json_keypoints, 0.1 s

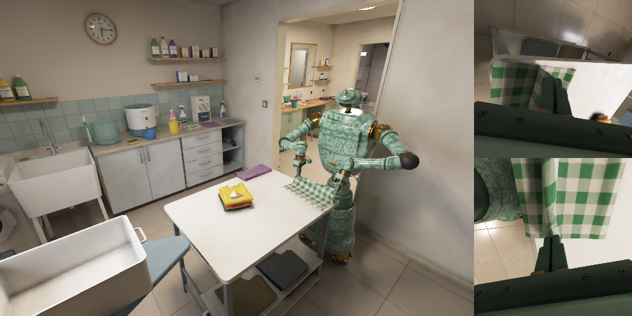R 418 -113 884, 1 2 -100, 99 13 2, 2. L 449 190 882, 52 -1 -85, 85 0 52, 2. Base. Camera 1649 730 1637, -56 -72 -40, -78 62 -2
{"right": {"points": [415.9, -115.5, 1004.1, 406.8, -114.6, 884.0, 428.4, -111.8, 884.3]}, "left": {"points": [386.6, 191.1, 984.1, 458.5, 189.7, 887.4, 439.7, 189.8, 875.9]}, "base": [0.0, 0.0, 0.000]}

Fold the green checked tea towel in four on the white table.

{"right": {"points": [434.1, -120.2, 1024.5, 427.5, -116.2, 904.3, 447.4, -114.3, 905.0]}, "left": {"points": [405.6, 190.8, 1003.8, 478.1, 189.0, 907.6, 459.0, 189.0, 895.8]}}
